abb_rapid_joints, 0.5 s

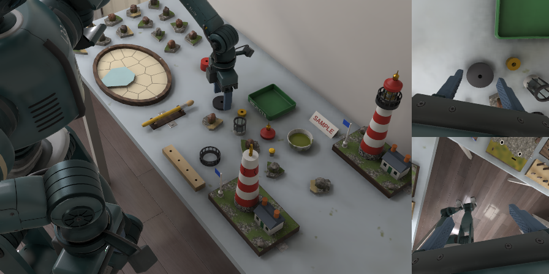R joints -7 123 19 118 -56 83 -146, 347 -332 1176, 0 0 -100, 0 -100 0, 110. L joints 78 82 -115 103 -102 55 60, 336 448 831, 0 0 -100, 57 -82 0, 68. Torso joints 461. Base. Camera 583 -626 1850, -18 66 -73, 97 26 -1
T_ROB_R: MoveAbsJ [-6.6,123.2,18.8,118.2,-56.0,83.2,-146.3], vmax, fine, tool0;
T_ROB_R: g_MoveTo 110.0;
T_ROB_L: MoveAbsJ [78.1,81.9,-115.1,103.0,-101.5,54.9,59.8], vmax, fine, tool0;
T_ROB_L: g_MoveTo 67.8;
Set_torso [461.2];
Set_base [0.0,0.0,0.0];

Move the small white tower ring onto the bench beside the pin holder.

T_ROB_L: MoveAbsJ [85.6,80.0,-106.0,113.9,-99.2,71.9,70.1], vmax, fine, tool0;
T_ROB_L: g_MoveTo 48.8;
Set_base [-0.1,-0.2,0.0];
